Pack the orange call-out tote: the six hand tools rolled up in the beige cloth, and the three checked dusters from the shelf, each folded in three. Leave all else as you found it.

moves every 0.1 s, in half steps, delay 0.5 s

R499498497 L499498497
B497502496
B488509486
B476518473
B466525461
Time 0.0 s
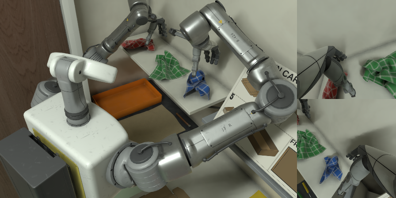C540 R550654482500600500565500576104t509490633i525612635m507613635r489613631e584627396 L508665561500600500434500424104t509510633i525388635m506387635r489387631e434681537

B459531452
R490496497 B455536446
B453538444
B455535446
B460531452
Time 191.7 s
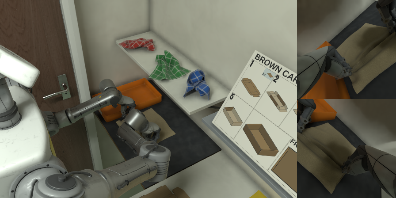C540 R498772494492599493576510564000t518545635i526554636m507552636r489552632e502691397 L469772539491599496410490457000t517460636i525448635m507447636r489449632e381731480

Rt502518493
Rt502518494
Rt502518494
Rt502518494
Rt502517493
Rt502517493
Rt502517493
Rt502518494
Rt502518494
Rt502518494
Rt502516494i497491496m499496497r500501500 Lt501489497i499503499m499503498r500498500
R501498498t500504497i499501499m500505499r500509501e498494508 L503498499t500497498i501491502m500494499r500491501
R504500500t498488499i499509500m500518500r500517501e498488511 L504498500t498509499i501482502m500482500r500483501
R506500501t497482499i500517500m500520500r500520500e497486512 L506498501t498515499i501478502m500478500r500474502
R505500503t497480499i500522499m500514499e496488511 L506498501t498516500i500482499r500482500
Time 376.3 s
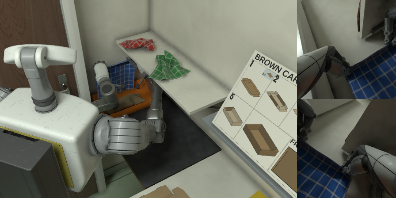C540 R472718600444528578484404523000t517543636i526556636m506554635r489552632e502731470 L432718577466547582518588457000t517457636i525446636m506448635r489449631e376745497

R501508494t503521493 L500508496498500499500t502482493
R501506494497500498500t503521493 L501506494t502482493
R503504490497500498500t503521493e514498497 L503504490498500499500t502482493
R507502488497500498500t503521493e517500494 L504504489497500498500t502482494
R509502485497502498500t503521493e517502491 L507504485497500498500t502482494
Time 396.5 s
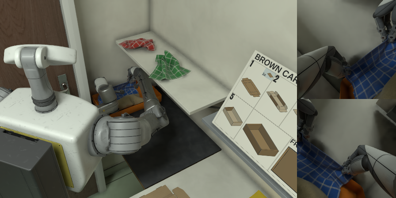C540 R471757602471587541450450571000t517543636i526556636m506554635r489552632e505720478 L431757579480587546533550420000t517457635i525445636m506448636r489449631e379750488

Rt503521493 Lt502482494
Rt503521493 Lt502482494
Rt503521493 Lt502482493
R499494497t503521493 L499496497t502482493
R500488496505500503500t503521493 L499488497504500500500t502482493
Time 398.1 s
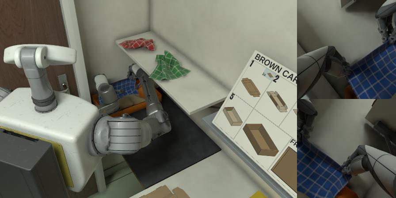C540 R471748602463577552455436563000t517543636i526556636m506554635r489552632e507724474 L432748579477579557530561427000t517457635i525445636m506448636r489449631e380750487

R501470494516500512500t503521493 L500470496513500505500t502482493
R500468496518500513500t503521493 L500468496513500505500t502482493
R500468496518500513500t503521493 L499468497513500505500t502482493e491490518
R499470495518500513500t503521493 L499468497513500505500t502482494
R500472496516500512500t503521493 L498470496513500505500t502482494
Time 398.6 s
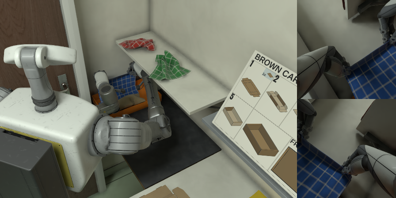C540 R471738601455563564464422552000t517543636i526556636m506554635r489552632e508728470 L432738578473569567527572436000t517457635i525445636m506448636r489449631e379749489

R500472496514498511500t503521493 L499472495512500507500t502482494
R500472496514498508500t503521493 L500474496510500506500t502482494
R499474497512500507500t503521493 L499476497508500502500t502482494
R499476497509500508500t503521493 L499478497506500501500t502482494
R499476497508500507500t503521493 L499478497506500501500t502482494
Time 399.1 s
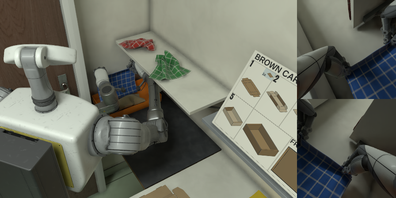C540 R472730601449547572473412539000t517543636i526556636m506554635r489552632e504731469 L432730578469559574523581445000t517457635i525446636m506448635r489449631e377748493

R499476497509500505500t503521493 L499478497505500503500t502482493
R499478497507500504500t503521493 L499480497505500503500t502482493
R499480497505500503500t503521493 L499482497506500501500t502482493
R499482497505500503500t503521493 L499484497t502482494
R499484497505500503500t503521493 L497486498503500502500t502481494
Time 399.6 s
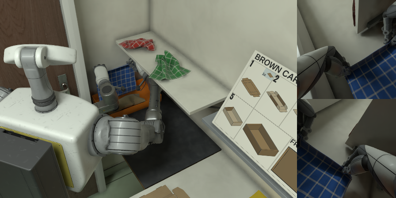C540 R472724601446537576479407530000t517543636i526556636m506554635r489552632e501731469 L432724578468553578520585451000t517457635i525446636m506448635r489449631e376747494

R500488496t503521493 L497490498t502481494
R500492496502500501500t503521493 Lt502481494
Rt503521493 Lt502482493
Rt503521493 Lt502482493
Rt503521493 Lt502482493
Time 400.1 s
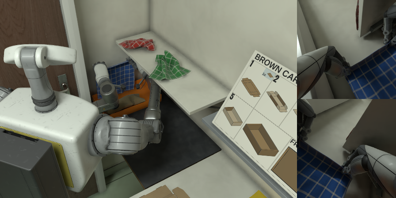C540 R471719601445530578483405524000t517543636i526556636m506554635r489552632e499731470 L432719578467549581519587455000t517457635i525446636m506448635r489449631e376745496

Rt503521493 Lt502482494
Rt503521493 Lt502482494
Rt503521493 Lt502482494
Rt503521493 Lt502482494
Rt503521493 Lt502482494
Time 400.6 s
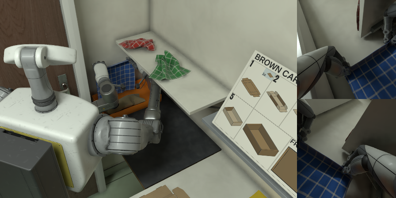C540 R472718601445529578483404524000t517543636i526556636m506554635r489552632e499731470 L432719578467549581518587455000t517457635i525446636m506448635r489449631e376745496

Rt503521493 Lt502482494
Rt503521493 Lt502482493
Rt503521493 Lt502482493
Rt503521493 Lt502482493
Rt503521493 Lt502481494
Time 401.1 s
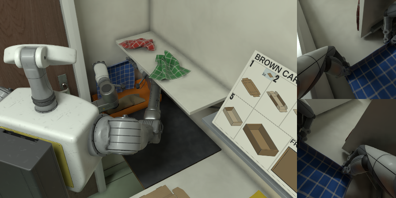C540 R472718601445529578483404524000t517543636i526556636m506554635r489552632e499731470 L432719578467549581518587455000t517457636i525446636m506448635r489449631e376745496

Rt503521493 Lt502481494
R499500497t503521493 L499500497t502481494
R499502497t503521493 L499502497t502482493
R499504497498500499500t503521493 L499506497t502482493
R499506497t503521493 L500508496498500499500t502482493
R502508497t503521493 L500508496t502482494
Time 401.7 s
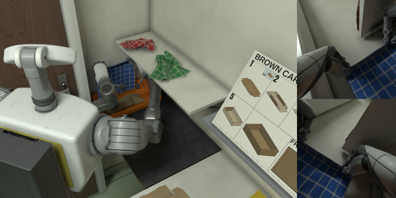C540 R472718601445529578483404524000t517543636i526556636m506554635r489552632e499731470 L432719578467549581518587455000t517457635i525446636m506448635r489449631e376745496

R502508497498500499500t503521493 L499508497498500499500t502482494
R501506494t503521493 L500506496498500499500t502481494
R502504492498500496500t503521493 L502506492498500499500t502481494
R504504489496500495500t503521493 L504504489498500499500t502482493
R508506486495500497500t503521493 L507504485497500498500t502482493
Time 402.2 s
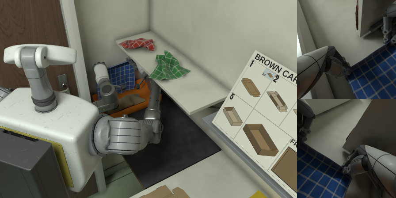C540 R471720601445530578483405525000t517543636i526556636m506554635r489552632e499731470 L432721578467549580519587455000t517457635i525446636m506448635r489449631e376746496

R509506482495500497500t503521493 L508504484t502482493
R509506482493500496500t503521493e523504488 L508506484498500499500t502482494
R509504485494500494500t503521493e529500490 L508506484497500498500t502482494
R507506485494500494500t503521493e531498491 L508508484t502482494
R508508484493500496500t503521493e528498491 L507508485496500500500t502482494
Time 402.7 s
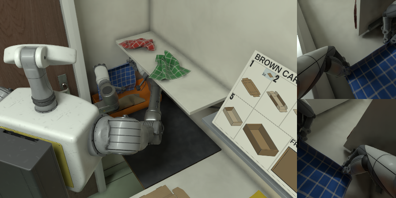C540 R472722599446534577480406527000t517543636i526556636m506554635r489552632e501733468 L433723576467551579519586453000t517457635i525446636m506448636r489449631e377747494

R508508484493500496500t503521493e524498491 L507508485494500499500t502482494
R508508484494500494500t503521493 L508510484t502482493
R509508485492500493500t503521493 L508510484497500498500t502482493e507502497
R507510485491500495500t503521493 L507510485495500497500t502482493
R507510485491500495500t503521493 L507508485495500497500t502482494
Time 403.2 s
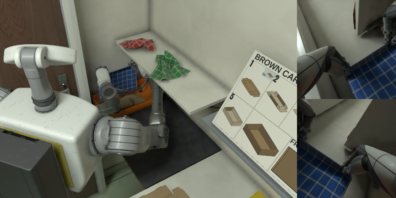C540 R474725596447540575477408532000t517543636i526556636m506554635r489552632e507734464 L435725573468554578521584451000t517457635i525446636m506448635r489449631e379748492

R507508485492500493500t503521493 L505510484494500499500t502482494
R507508485492500493500t503521493 L505510484494500499500t502482494
R505508487494500494500t503521493 L505510487495500497500t502482494
R504508489494500494500t503521493 L504510489495500497500t502482494
R503510490491500495500t503521493 L503510490494500499500t502482494
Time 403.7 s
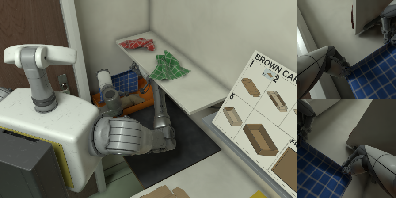C540 R477728592449547572473412539000t517543636i526556636m506554635r489552632e513735461 L437728569469558576522582447000t517457635i525446636m506448635r489449631e381749490

R503510490491500495500t503521493 L503510490494500499500t502482494
R503510490492500493500t503521493 L503510490495500497500t502482493
R504510489492500493500t503521493 L502512489493500496500t502482493
R503508490492500493500t503521493 L502510489493500496500t502482493
R502508492494500494500t503521493 L503510490495500497500t502482494
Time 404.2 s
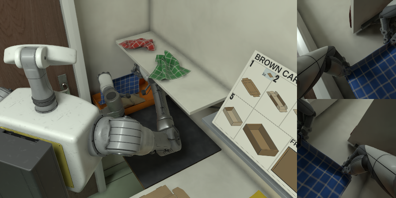C540 R479732588452555568468417545000t517543636i526556636m506554635r489552632e519734457 L439732565470562572524578442000t517457635i525446636m506448635r489449631e383750486

R501506494495500497500t503521493 L502508492494500499500t502482494
R501506494495500497500t503521493 L501506494t502482494
Rt503521493 L500502496498500499500t502482494
Rt503521493 Lt502482494
Rt503521493 L497498498t502482494
